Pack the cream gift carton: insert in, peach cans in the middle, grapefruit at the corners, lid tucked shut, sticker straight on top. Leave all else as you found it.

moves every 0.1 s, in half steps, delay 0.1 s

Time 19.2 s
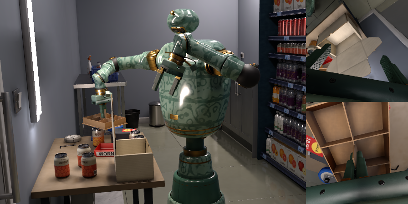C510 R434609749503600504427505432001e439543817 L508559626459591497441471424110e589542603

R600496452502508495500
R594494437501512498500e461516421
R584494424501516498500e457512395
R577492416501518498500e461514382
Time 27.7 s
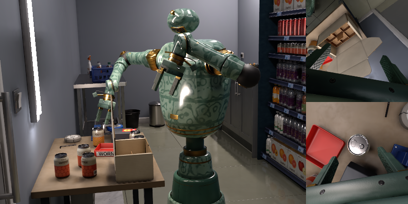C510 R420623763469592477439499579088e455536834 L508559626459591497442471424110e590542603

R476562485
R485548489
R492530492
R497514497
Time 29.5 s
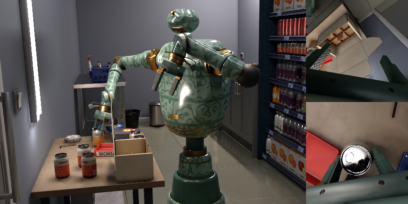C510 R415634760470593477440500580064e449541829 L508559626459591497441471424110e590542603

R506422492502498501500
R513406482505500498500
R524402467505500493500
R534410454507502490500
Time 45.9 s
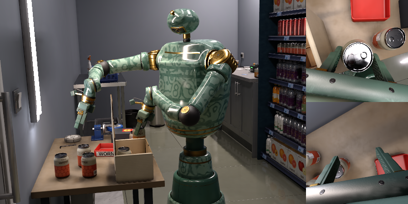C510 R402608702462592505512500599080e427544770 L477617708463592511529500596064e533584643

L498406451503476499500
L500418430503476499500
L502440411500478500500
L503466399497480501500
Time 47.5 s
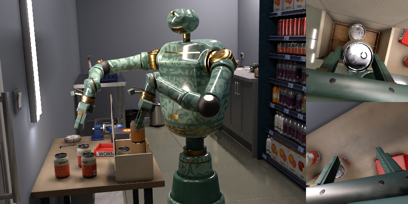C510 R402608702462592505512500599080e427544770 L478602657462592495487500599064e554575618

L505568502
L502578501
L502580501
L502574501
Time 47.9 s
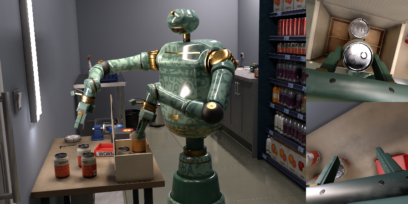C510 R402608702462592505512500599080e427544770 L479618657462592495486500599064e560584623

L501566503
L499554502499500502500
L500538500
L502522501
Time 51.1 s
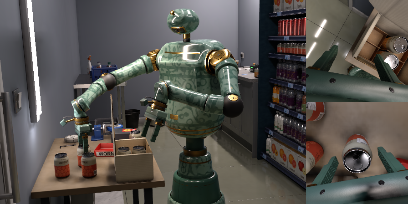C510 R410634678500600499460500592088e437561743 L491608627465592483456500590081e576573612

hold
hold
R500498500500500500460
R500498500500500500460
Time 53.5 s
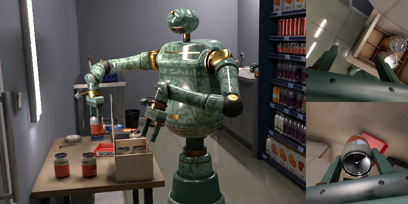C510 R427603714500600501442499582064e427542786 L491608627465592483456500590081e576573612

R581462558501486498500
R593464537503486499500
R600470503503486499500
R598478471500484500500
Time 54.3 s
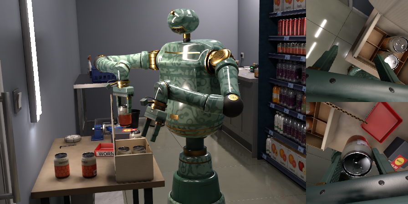C510 R462595707500600501427499569064e426537769 L491608627465592483456500590081e576573612

R553508405498490499500
R546512402498490499500
R537518402497490501500e531526405
R531520406497490501500
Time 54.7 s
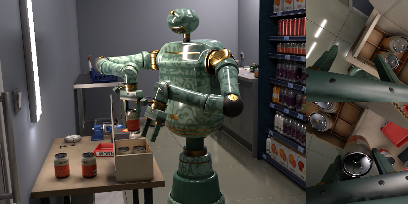C510 R473599684499600501422499562064e431539745 L491608627465592483456500590081e576572612

R521518428
R511514450497496501500
R505506474497496501500
R501500492
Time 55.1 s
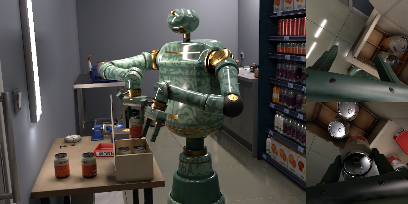C510 R475602675499600500420499560064e437543735 L491608627465592483456500590081e576572612

R500498500
hold
R502502501
R502522501500502500500
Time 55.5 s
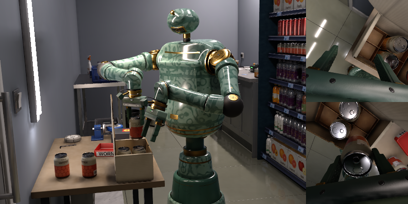C510 R475603675499600499420500560064e437543735 L491608627465592483456500590081e576572612

R502544501498504499500
R502566501
R501578503
R502580501
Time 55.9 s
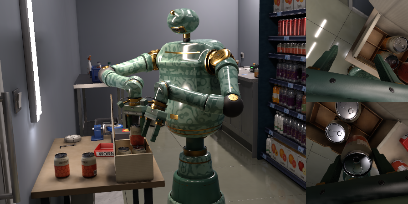C510 R475616675499600499421500561064e438553736 L491608627465592483456500590081e576572612

R502576501499500502500
R502564501e515550505
R502552501
R500536500
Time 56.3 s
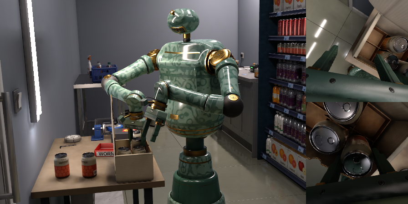C510 R475631675499600499421500561064e441563737 L491608627465592483456500590081e576573612

R500520500
R499508502
hold
hold
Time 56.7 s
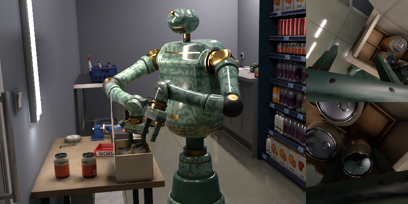C510 R475634674499600498421500561064e442565737 L491608627465592483456500590081e576573612

R500498500
hold
hold
hold
R502498501500500500510
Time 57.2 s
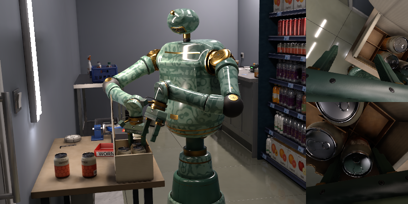C510 R475634674499600499421500561064e442565737 L491608627465592483456500590081e576573612

R500498500500500500504
R500500500
hold
R501492503
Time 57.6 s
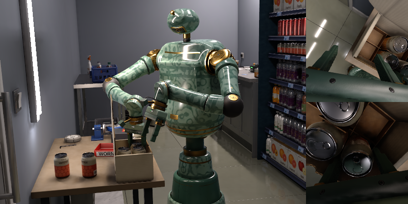C510 R475634674499600499421500561068e442565737 L491608627465592483456500590081e576573612

R501472503
R501448503500500500504
R502426501
R502420501500500500505
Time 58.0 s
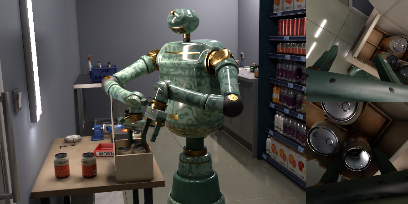C510 R475626675499600499421500561072e439558737 L491608627465592483456500590081e576573612

R502432501
R500456500
R500478500
hold
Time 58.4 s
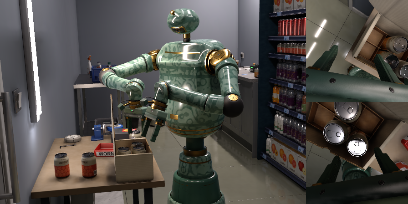C510 R475614675499600498421500561074e438551736 L491608627465592483456500590081e576573612

hold
hold
B503504499
B509512498
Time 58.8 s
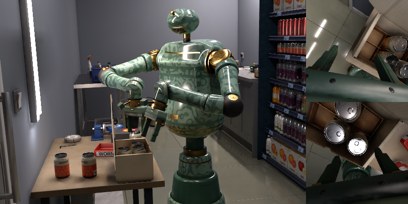C510 R475613674499600498421500561074e438551735 L491608627465592483456500590081e576573611

B514520497
B516524497
B514521498
B509513498
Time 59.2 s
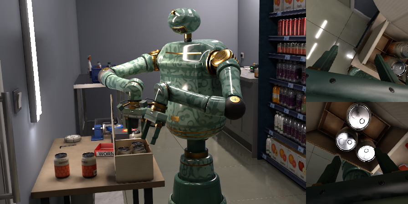C510 R476613663499600499421500562074e439551725 L491608615465592484457499590081e576573600

hold
hold
hold
hold
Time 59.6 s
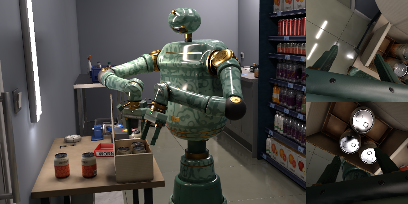C510 R475613663499600498422500562074e439551724 L490608615465592483457500590081e575573599

R501500498
hold
hold
R502498525500498500500
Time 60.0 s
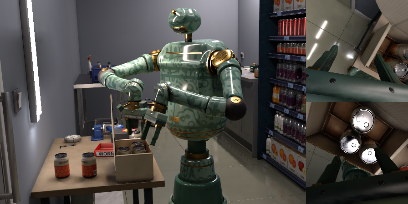C510 R476613663499600499422500562074e439551724 L490608615465592483457500590081e576573599

R504496550498496499503
R495494576496494498500
R485494594497492501500
R474494602497490501500
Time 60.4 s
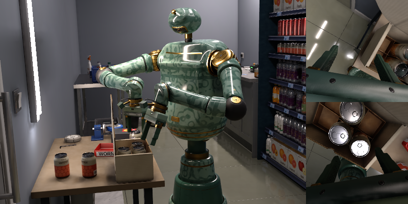C510 R474612678499600496419501558077e433550738 L490608615465592484457500590081e576573599

R466492601498490499500
R460490600498490499500e483498622
R453490597499490502503
R444490591498488504500
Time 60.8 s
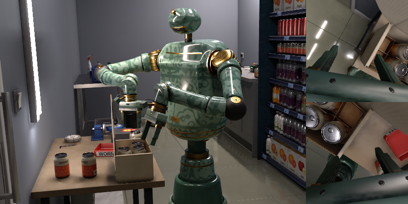C510 R464610702499600494414502551080e429549764 L490608615465592484457500590081e576573598

R438490586497488503500
R430492583497488503500
R426492579497486503503
R418494566497484503500
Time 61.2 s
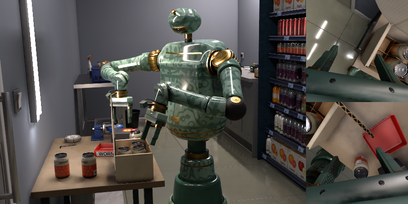C510 R451609717498600490410502543083e434545792 L490608615465592484457500590081e576573598

R409494552496482505500
R401498526495478507500
R400502497492476508504
R414508457490476507500
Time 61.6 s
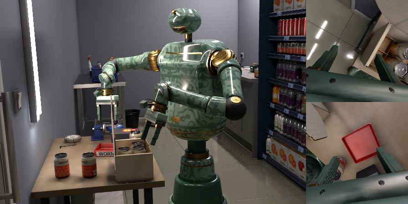C510 R428608723496599484404501526087e440543802 L491608615465592483457500590081e576573598

R430512425490478507500
R451514404491480505500
R466516393491482505500
R481516391493484506500
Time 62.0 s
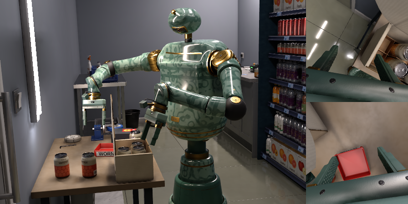C510 R418611705497598478401500513087e433548787 L490608615465592483457500590081e575573598

R492514389494484504500
R499514388492484503500
R504516388490486502500e492518405
R508516388491486500500
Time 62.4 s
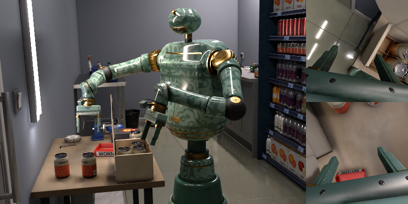C510 R416615679498596472400499501087e430553767 L490608615465592483457500590081e575573599

R513516387493486501500
R518516390491486500500
R521514398491486500500
R520510419492488499500
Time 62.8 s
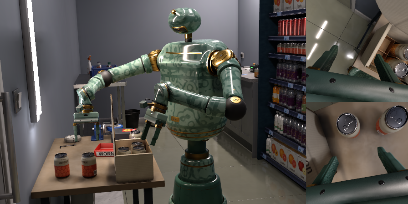C510 R419618659502595468400499492087e432557747 L490608615465592483457500590081e575573599

R517506442494492499500
R512502468496496500500
hold
hold
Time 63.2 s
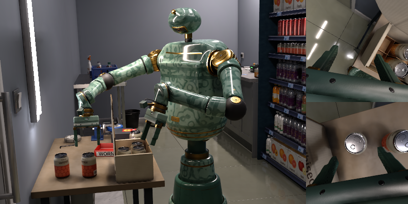C510 R421619651503594465401499488087e434559740 L490608615465592484457500590081e575573599

hold
R504522486
R507544475
R507560470
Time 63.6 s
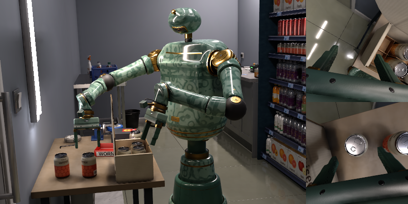C510 R421624648504594465401499488087e436561737 L491608615465592483457500590081e576573599

R503564473
R504550482
R503530488
R502514495
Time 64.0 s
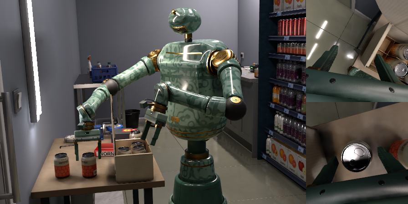C510 R422635644504594465401499488087e441567730 L490608615465592483457500590081e575573599

R500504500500500500500
hold
R502498501500500500460
R502498501500500500460
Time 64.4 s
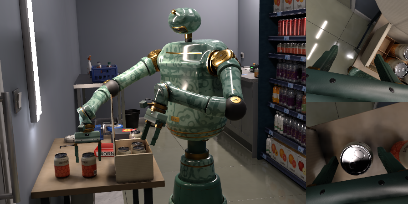C510 R422636644504594465401499488070e442567729 L490608615465592484457500590081e576573599

R500498500500500500460
R500498500500500500490
R500498500500500500490
R500498500499500502490
hold
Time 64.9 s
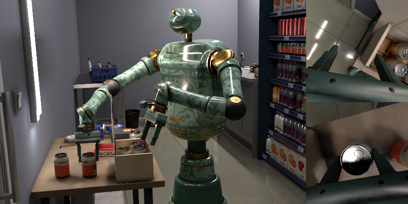C510 R422636644503594465401499488064e442567729 L490608615465592484457500590081e576573599

R500498500500500500500
hold
hold
hold
hold
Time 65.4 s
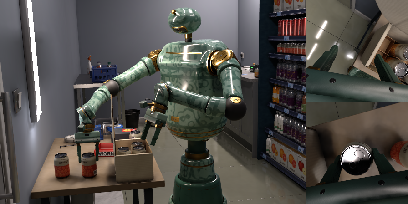C510 R422636644504594466401499487064e442567729 L490608615465592484457500590081e576573599

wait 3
R500472500
R501446503
R499424522498502504500
R496414544496504505500e457456566
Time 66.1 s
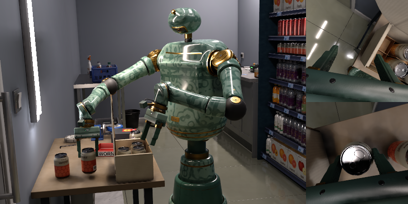C510 R422626645502594465401498488064e438563734 L490608614465592484457500590081e576573599

R494422572497506503500
R496444592
R498460604502502501500
R500466607504502500500
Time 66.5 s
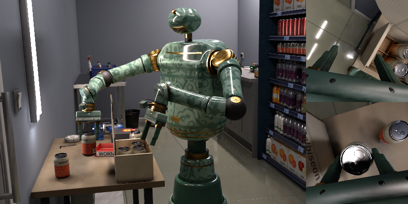C510 R421612667499593464400496492064e430555755 L490608615465592484457500590081e576572599

R503472611505502498500
R507476612504502495500
R511478614505502493500
R514480611507502494500
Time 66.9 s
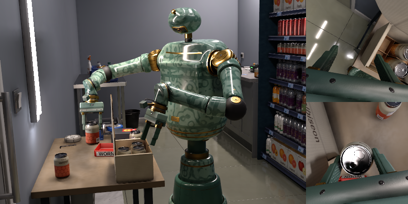C510 R422608688501594467400499493064e431550777 L490608615465592484457500590081e576572599

R519480611507502494500
R526480610508502492500
R535480608509504491500
R545480601509504491500
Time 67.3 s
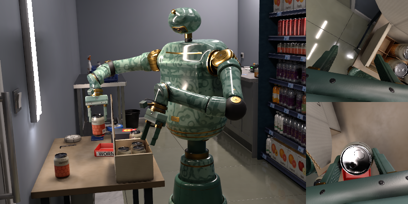C510 R428604711505596472400504496064e437544797 L490608615465592484457500590081e576572599

R564478583509506489500
R585474560512510488500
R593474513510514487500
R593478469508514488500
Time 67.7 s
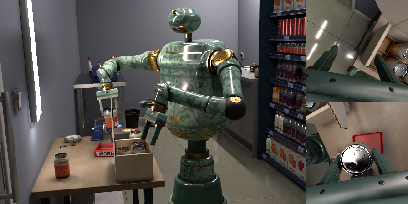C510 R447599722512597479401513505064e442540807 L491608615465592483457500590081e576572599

R586482435506514492500
R573484419504516495500e447510398
R564486410501516498500
R556488404500516500500
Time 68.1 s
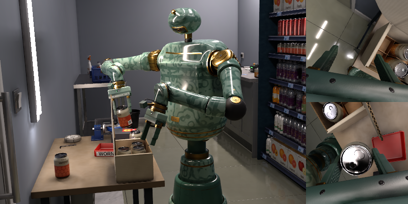C510 R461596706512597480402515516064e432543786 L490608615465592483457500590081e575573598

R548492401500516500500
R544494397499516502500
R535496395498518504500
R530496393498520505500
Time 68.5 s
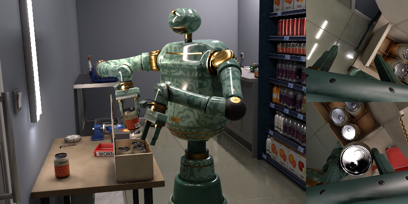C510 R471596681506598479405513530064e428543757 L490608615465592483457500590081e575573598

R524500392497520507500
R516502391496522509500
R505506391495524511500
R496510391492526514500
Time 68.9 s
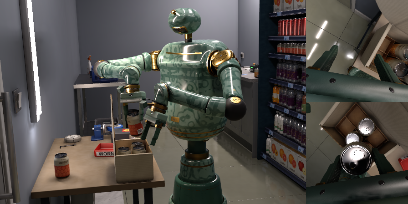C510 R473597657495597477411506546064e433541732 L490608615465592483457500590081e575573598

R485514395491528516500
R475516408491526516500
R474516431492522514500
R477512457493516510500e520514474
